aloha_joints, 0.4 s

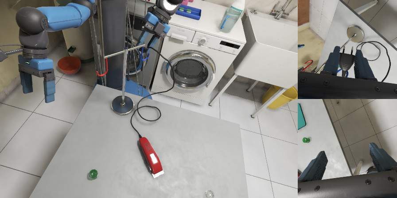R joints 41 -9 121 4 -83 -163, 386 -465 184, 41 -28 -87, -81 -56 -20, 94. L joints -32 -4 129 23 -99 21, 355 -59 254, 13 -53 -84, 37 81 -46, 34. Torso joints 793. Base. Camera 844 -383 675, -47 40 -79, 49 86 15
[-0.562, -0.077, 2.246, 0.399, -1.720, 0.368, 0.36, 0.720, -0.164, 2.119, 0.063, -1.441, -2.839, 1.00, 0.793, 0.000, 0.000, 0.000]

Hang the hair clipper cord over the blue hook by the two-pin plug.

[-0.643, -0.056, 2.141, 0.352, -1.621, 0.396, 0.00, 0.720, -0.165, 2.120, 0.063, -1.442, -2.838, 1.00, 0.793, 0.000, 0.000, 0.000]
